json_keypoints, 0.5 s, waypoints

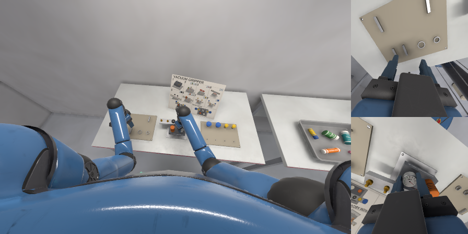R 465 -1 110, 0 0 -100, -63 78 0, 36. L 457 383 143, 0 0 -100, -50 -87 0, 59. Base. Head 6 59. Camera 97 7 894, 51 5 -86, 10 -99 0
{"right": {"points": [465.6, -1.3, 229.7, 483.0, -23.1, 109.7, 447.8, 20.6, 109.8]}, "left": {"points": [457.2, 383.0, 262.7, 437.7, 349.1, 142.5, 477.1, 417.5, 142.8]}, "base": [0.0, 0.0, 0.000], "head": [0.103, 1.033]}

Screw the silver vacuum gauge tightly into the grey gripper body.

{"right": {"points": [465.9, -2.2, 229.4, 488.0, -29.8, 109.4, 443.3, 25.5, 109.5]}, "left": {"points": [457.4, 383.0, 262.6, 437.9, 349.1, 142.5, 477.2, 417.5, 142.7]}}
